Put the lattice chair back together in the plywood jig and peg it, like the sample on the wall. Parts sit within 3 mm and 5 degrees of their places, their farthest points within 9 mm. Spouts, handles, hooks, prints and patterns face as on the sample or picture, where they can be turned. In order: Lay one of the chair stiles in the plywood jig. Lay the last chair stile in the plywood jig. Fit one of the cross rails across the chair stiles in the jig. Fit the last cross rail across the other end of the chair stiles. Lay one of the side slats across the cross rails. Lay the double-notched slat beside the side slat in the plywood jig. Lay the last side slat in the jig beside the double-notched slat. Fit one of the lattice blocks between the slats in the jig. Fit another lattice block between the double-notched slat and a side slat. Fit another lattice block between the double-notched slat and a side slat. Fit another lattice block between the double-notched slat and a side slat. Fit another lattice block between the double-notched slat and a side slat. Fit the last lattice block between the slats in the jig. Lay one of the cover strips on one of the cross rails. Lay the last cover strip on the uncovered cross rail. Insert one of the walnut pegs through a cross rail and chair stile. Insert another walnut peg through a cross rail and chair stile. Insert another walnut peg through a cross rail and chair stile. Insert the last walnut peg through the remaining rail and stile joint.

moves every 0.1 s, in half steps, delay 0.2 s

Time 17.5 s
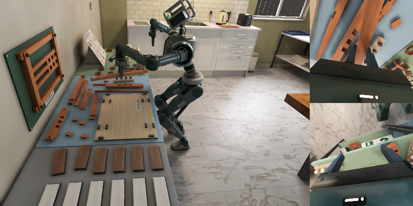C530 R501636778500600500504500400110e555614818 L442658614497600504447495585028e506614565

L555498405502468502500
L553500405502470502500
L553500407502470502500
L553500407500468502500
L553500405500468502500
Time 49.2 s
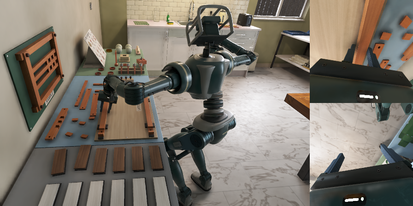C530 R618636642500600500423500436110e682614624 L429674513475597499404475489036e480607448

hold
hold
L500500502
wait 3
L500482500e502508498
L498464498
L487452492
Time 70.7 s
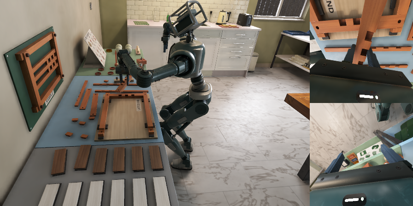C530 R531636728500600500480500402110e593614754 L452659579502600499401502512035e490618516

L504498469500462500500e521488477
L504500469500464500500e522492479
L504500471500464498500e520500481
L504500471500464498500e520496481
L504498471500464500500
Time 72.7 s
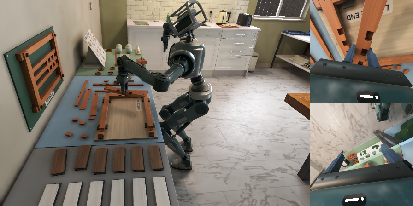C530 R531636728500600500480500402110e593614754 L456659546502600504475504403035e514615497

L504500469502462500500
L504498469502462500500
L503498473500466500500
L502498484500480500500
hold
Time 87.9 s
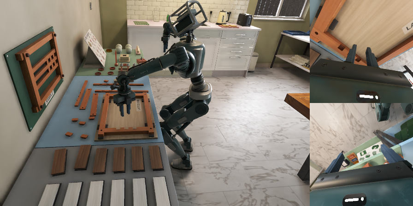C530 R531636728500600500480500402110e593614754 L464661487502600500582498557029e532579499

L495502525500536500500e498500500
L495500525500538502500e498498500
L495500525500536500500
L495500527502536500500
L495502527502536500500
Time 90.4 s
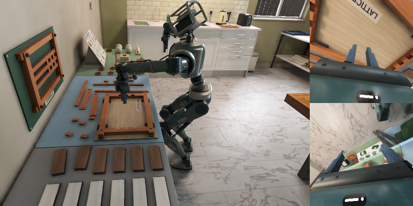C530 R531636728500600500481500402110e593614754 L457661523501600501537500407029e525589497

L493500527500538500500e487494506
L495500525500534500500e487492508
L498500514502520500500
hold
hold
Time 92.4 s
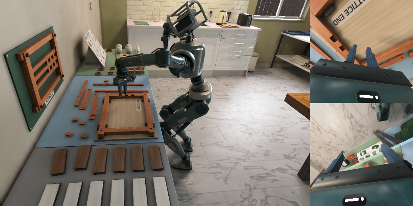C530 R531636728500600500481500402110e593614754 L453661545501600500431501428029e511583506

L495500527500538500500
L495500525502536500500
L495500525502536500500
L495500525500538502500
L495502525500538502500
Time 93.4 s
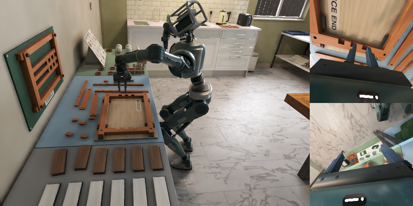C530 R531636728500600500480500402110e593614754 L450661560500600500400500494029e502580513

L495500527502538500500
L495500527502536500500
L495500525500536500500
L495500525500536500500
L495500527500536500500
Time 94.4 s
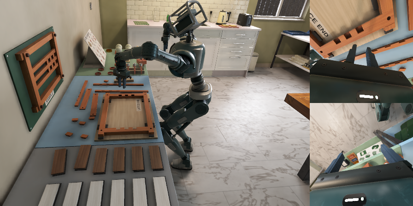C530 R531636728500600500480500402110e593614754 L447661574500600500419500558029e493580522

L495500525500538500500
L497500525500536500500
L495500527500536500500
L495500527500536500500
L495500527500536500500
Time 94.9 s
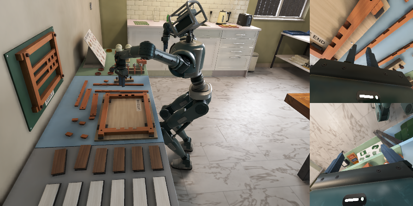C530 R531636728500600500480500402110e593614754 L446661581500600501444500583029e489580527

L495502525500536500500
L495508525500538500500
L495518525500536502500
L496540519500530502500
L498556512500524500500
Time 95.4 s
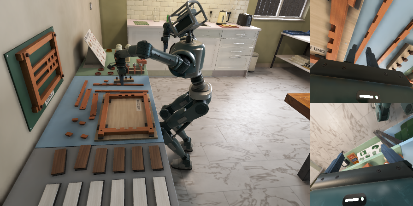C530 R531636728500600500480500402110e593614754 L445663588500600500477500597029e485582532

L499548506502514500500
L500530502
L502514500500500500500
L500504500
hold
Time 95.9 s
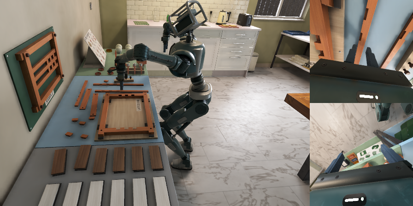C530 R531636728500600500481500402110e593614754 L444674590500600501492499600029e482586534

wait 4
L500500498
L502504498
L502514498
L500524498500502500500
L500522500
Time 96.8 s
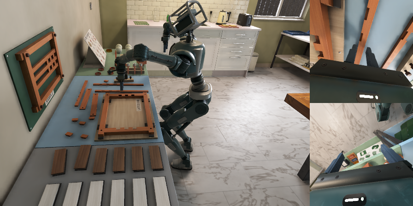C530 R531636728500600500480500402110e593614754 L444674590500600501492499600029e482587534

L500516500
L500508500
hold
hold
L500500500500500500471
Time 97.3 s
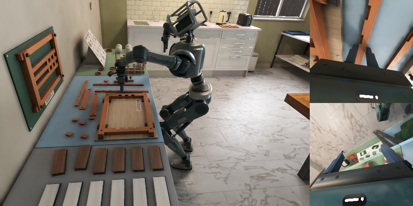C530 R531636728500600500480500402110e593614754 L444679590500600500492500600029e481588535

hold
hold
hold
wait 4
L500486500
L500464500500498500500
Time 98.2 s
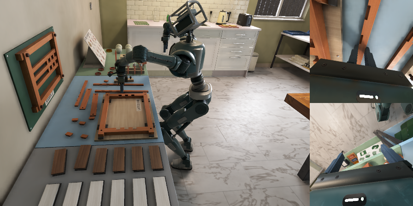C530 R531636728500600500480500402110e593614754 L444679590500600501492499600020e481588535

L500434498500492500500
L503414496500486500500
L505430489500476500500
L506460483500466500500
L507484479500464500500
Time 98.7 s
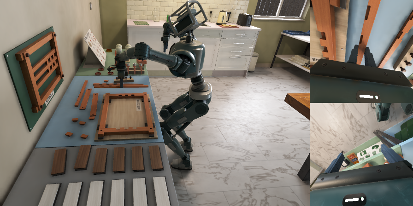C530 R531636728500600500480500402110e593614754 L445664589499600501484499599020e486581531

L507496479502464500500
L508500481502462500500
L508500481500462500500
L507500479500464500500
L509500479500464500500
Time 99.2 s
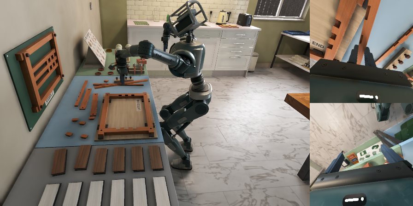C530 R531636728500600500480500402110e593614754 L447660583499600502448498585020e490579527

L507500479500462502500
L507500479500464502500
L507500479500464500500
L508500481502462500500
L510500481502464502500
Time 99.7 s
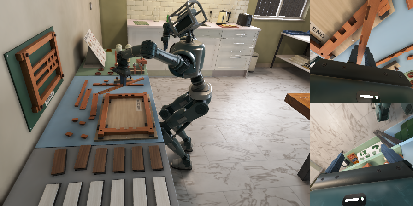C530 R531636728500600500480500402110e593614754 L449660578498600502424497565020e494578522

L507498479500464502500
L507498479500464500500
L508500481500462500500
L507500479500462502500
L507500479500464502500
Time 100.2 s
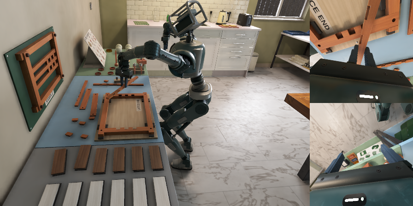C530 R531636728500600500480500402110e593614754 L451660573497600502406496534020e498577518

L509500479500464500500
L508500481500464500500
L508498481500464502500e514504484
L507500479498462502500e514506484
L507500479500462500500e515502488
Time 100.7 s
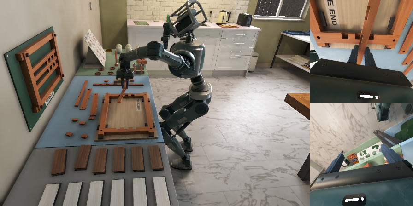C530 R531636728500600500480500402110e593614754 L454660567495600501400495499020e503578514

L507500479500464500500e515500488
L509498479498464502500
L510500481498462502500
L508500481500462500500
L507500479500464500500
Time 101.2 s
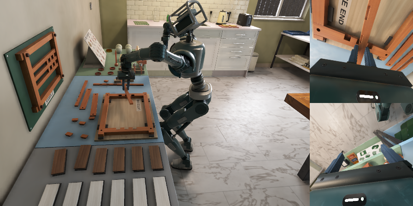C530 R531636728500600500481500402110e593614754 L456660561494600498409494460020e507578511

L507498479500464502500
L508500481498464502500
L507500479498464500500
L509500479500462500500
L507498479500462502500
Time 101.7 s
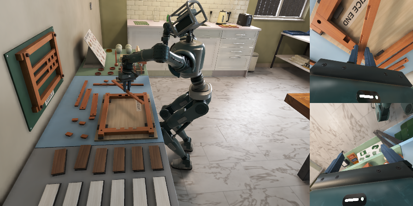C530 R531636728500600500480500402110e593614754 L458661556494600495426493433020e510578508

L508500481498464502500
L508500481498464500500
L507498479498462500500
L509500479500462500500
L509500479500464500500
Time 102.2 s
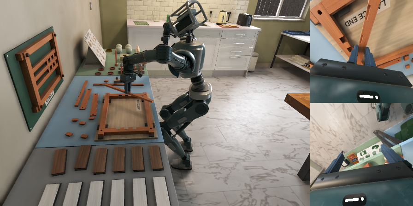C530 R531636728500600500480500402110e593614754 L460660549496600493458492410020e514578506

L507500479498464500500
L508498481498464502500
L508498481498464502500
L507500479498462500500
L507500479498462500500
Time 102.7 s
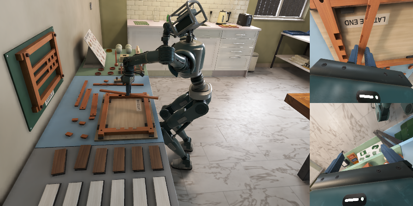C530 R531636728500600500480500402110e593614754 L463660545498600491488491401020e518579504

L508500481500466500500
L505500489500480500500
L501500496
hold
hold
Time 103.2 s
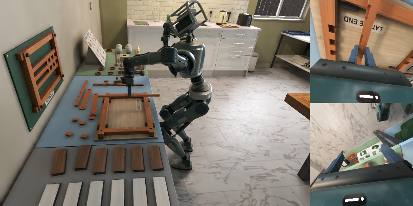C530 R531636728500600500480500402110e593614754 L464661540500600490515490402020e520580503

L503498492500484500500
L508498483498468500500
L509500479498462500500
L507500479500462500500
L507500479500462500500
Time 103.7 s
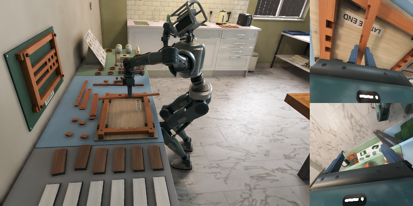C530 R531636728500600500481500402110e593614754 L466660537502599489534489407020e522580502

L508500481498464500500
L508500481498464500500
L507498479498464498500
L509498479500462498500
L509500479500462500500
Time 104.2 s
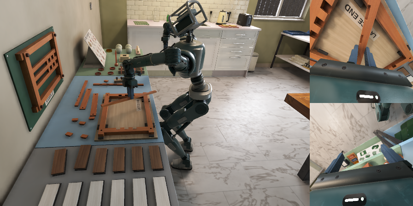C530 R531636728500600500480500402110e593614754 L468660531507599490567488427020e525580501

L508500481498464500500
L508498481498464500500
L507500479500462498500
L507500479500462500500
L507500479498464500500e511486505
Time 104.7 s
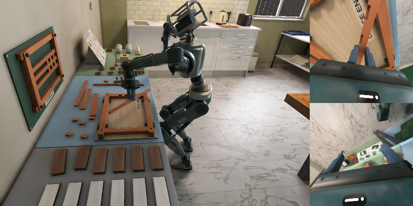C530 R531636728500600500480500402110e593614754 L470660526511599493587487452020e528579500

L508498481498464500500
L510498481500464498500
L507500479500464498500
L507502479500462498500
L508504481500464500500
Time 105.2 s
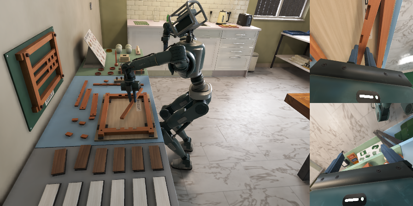C530 R531636728500600500480500402110e593614754 L472660520514599496598486486020e531576501

L506518485500470500500
L505534489500476500500
L501534496500486500500
L502524500500494500500
L500512500
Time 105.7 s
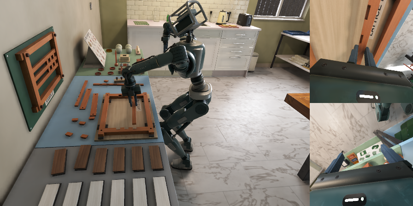C530 R531636728500600500480500402110e593614754 L474666517515599500598485511020e531578500

hold
hold
L500500500
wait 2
L500506500
L498514500498502500500
L499512504
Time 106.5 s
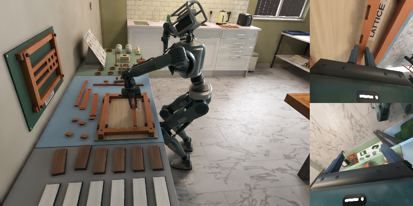C530 R531636728500600500480500402110e593614754 L474668517514599500598486512020e530579500

L499506506502500500500
L500504504502500500500
L500506500502500500500
L498504500
L496502499
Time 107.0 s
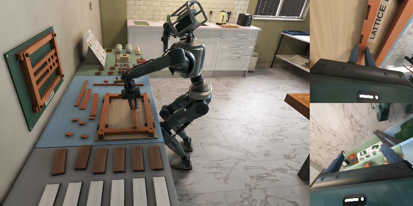C530 R531636728500600500481500402110e593614754 L473671517515599501598485511020e529580499

L494502499499500504500
L496506499499500510500
L500510498496500517500
L502514498497500523500
L502510500
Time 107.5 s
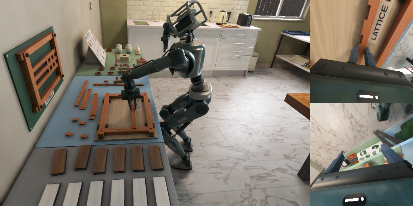C530 R531636728500600500480500402110e593614754 L473672517509600501599490511020e531579499

L502502500500500504500
hold
hold
hold
L500500500500500500510
L500500500500500500508
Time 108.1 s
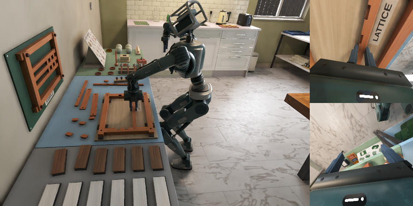C530 R531636728500600500480500402110e593614754 L473674517501600500599499511020e534578499

hold
hold
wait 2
L500484500
L500466502500502500500e509478509
L499450506500512500500
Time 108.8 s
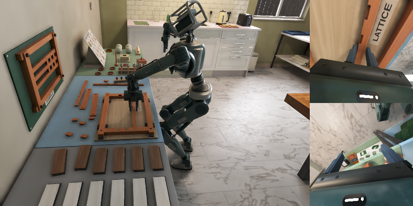C530 R531636728500600500480500402110e593614754 L473672517501600500599499511028e534577499

L496444513500522500500
L492464519500530500500
L491486525500534500500
L489500528500536500500
L489500528500538500500
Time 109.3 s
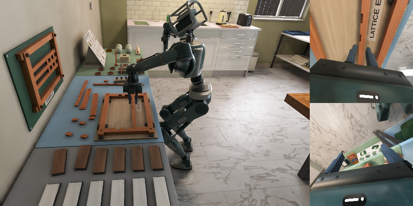C530 R531636728500600500481500402110e593614754 L471662522500600500599500486028e536574501

L489500528500538500500
L489502528500536500500
L489502528500536500500
L489500528500538500500
L490500530500536500500e480512500
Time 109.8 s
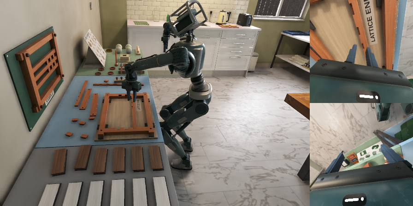C530 R531636728500600500480500402110e593614754 L468662529500600500588500452028e532579499

L488500530502536500500e478508503
L487500528502536500500e478512501
L489500528500536500500
L489500528500538500500
L490500530500538500500
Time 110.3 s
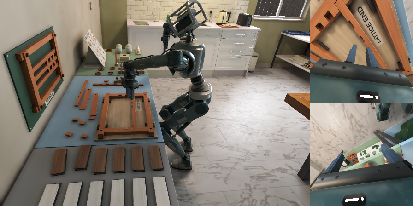C530 R531636728500600500481500402110e593614754 L465662537500600500566500425028e526582499

L490500530500536500500
L490500530500536500500
L489500528502536500500
L489500528502536500500
L487500528500538500500
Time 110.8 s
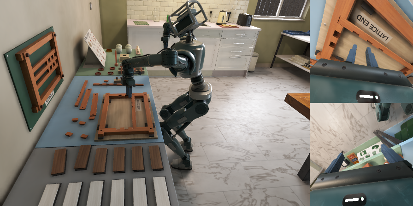C530 R531636728500600500480500402110e593614754 L463662544501600500539500408028e519582502

L488500530500538500500
L489500528500536500500
L489502528500536500500
L489502528502536500500
L489500528502536500500
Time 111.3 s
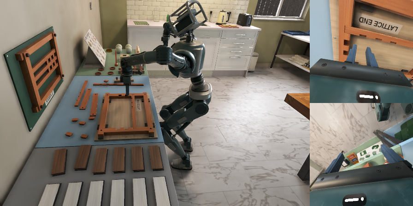C530 R531636728500600500480500402110e593614754 L459662552500600500504500400028e512579507

L489500528500536500500
L490500530500536500500
L490500530500536500500
L489500528500538500500
L489500528500538500500
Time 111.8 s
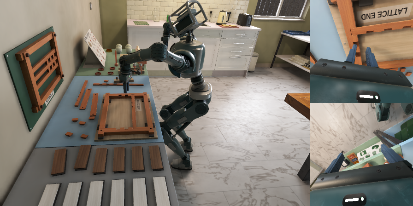C530 R531636728500600500480500402110e593614754 L456662561501600500466500406028e505577512

L489500528502536500500
L489500528502536500500
L489500528500536500500
L490500530500536500500
L490500530500536502500
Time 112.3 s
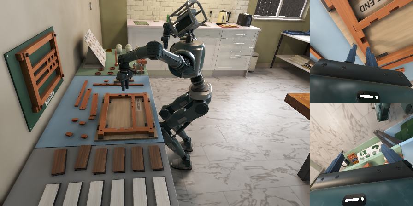C530 R531636728500600500480500402110e593614754 L453662567501600500438501421028e500577517

L489500528500536502500
L489500528500538500500
L489500528502536500500
L489500528502536500500
L489500528500536500500
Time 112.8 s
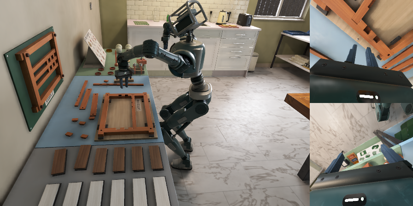C530 R531636728500600500480500402110e593614754 L450662575500600500415500448028e494577523

L489500528500536500500
L489500528500536500500
L489500528500538500500
L489500528500538500500
L491500527500534500500
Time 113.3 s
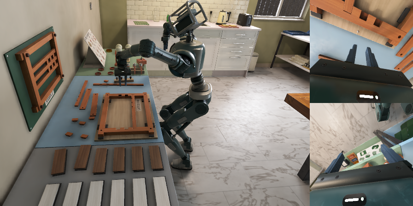C530 R531636728500600500480500402110e593614754 L447662584500600500401500484028e489578528

L494500517500520500500
hold
hold
L496500513500514500500
L491500523500530500500
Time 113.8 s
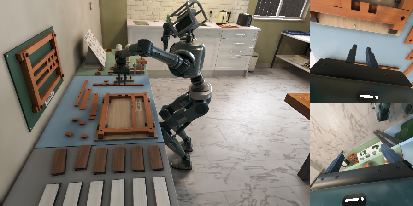C530 R531636728500600500481500402110e593614754 L446662587501600500400501497028e487578531

L489500528502536500500
L489500528502538500500
L490500530500538502500
L490502530500536500500
L489500528500536500500
